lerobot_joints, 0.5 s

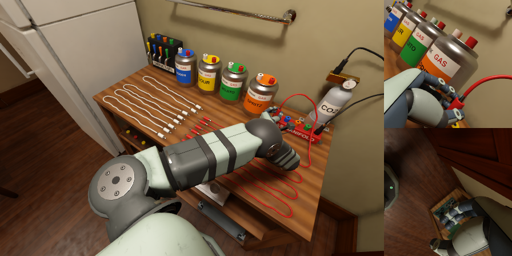R joints 163 0 -67 122 27 -69 -13, 108 -430 252, -48 69 -53, -21 -68 -70, 26, tips 13 20 104, 20 58 105, 5 59 105, -8 34 56. L joints 96 -14 12 61 72 34 135, 701 221 100, 100 0 -3, 0 -100 0, 10, tips 11 -23 105, 19 -46 105, 1 -45 104, -8 -36 47. Torso joints 593. Base. Head 52 50. Camera 102 59 582, 40 50 -77, 78 -62 0
{"right_j1.pos": 163.0, "right_j2.pos": -0.2, "right_j3.pos": -66.5, "right_j4.pos": 122.2, "right_j5.pos": 27.1, "right_j6.pos": -69.2, "right_j7.pos": -13.2, "right_grip.pos": 32, "right_thumb_x.pos": 12.8, "right_thumb_y.pos": 20.1, "right_thumb_z.pos": 104.4, "right_index_x.pos": 19.9, "right_index_y.pos": 58.4, "right_index_z.pos": 105.3, "right_middle_x.pos": 5.1, "right_middle_y.pos": 58.6, "right_middle_z.pos": 105.5, "right_ring_x.pos": -8.4, "right_ring_y.pos": 33.8, "right_ring_z.pos": 55.7, "left_j1.pos": 96.1, "left_j2.pos": -14.4, "left_j3.pos": 11.6, "left_j4.pos": 61.1, "left_j5.pos": 72.3, "left_j6.pos": 34.4, "left_j7.pos": 134.6, "left_grip.pos": 12, "left_thumb_x.pos": 11.4, "left_thumb_y.pos": -23.0, "left_thumb_z.pos": 104.6, "left_index_x.pos": 19.3, "left_index_y.pos": -46.2, "left_index_z.pos": 104.9, "left_middle_x.pos": 0.9, "left_middle_y.pos": -44.8, "left_middle_z.pos": 104.1, "left_ring_x.pos": -8.3, "left_ring_y.pos": -36.0, "left_ring_z.pos": 46.8, "t1.pos": 592.9, "forward.pos": 0.0, "left.pos": 0.0, "turn_left.pos": 0.0, "pan.pos": 51.6, "tilt.pos": 50.0}

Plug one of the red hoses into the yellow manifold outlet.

{"right_j1.pos": 163.0, "right_j2.pos": -0.2, "right_j3.pos": -66.6, "right_j4.pos": 122.2, "right_j5.pos": 27.1, "right_j6.pos": -69.1, "right_j7.pos": -13.3, "right_grip.pos": 32, "right_thumb_x.pos": 12.5, "right_thumb_y.pos": 20.0, "right_thumb_z.pos": 104.4, "right_index_x.pos": 20.1, "right_index_y.pos": 58.2, "right_index_z.pos": 105.5, "right_middle_x.pos": 5.1, "right_middle_y.pos": 58.8, "right_middle_z.pos": 105.5, "right_ring_x.pos": -8.4, "right_ring_y.pos": 33.7, "right_ring_z.pos": 55.4, "left_j1.pos": 91.4, "left_j2.pos": -14.3, "left_j3.pos": 8.7, "left_j4.pos": 47.7, "left_j5.pos": 64.6, "left_j6.pos": 31.3, "left_j7.pos": 124.7, "left_grip.pos": 0, "left_thumb_x.pos": 14.2, "left_thumb_y.pos": -47.5, "left_thumb_z.pos": 95.7, "left_index_x.pos": 17.1, "left_index_y.pos": -34.3, "left_index_z.pos": 99.9, "left_middle_x.pos": 4.7, "left_middle_y.pos": -35.3, "left_middle_z.pos": 99.4, "left_ring_x.pos": -8.3, "left_ring_y.pos": -36.0, "left_ring_z.pos": 46.7, "t1.pos": 593.0, "forward.pos": -0.1, "left.pos": 0.1, "turn_left.pos": 0.0, "pan.pos": 51.5, "tilt.pos": 50.0}
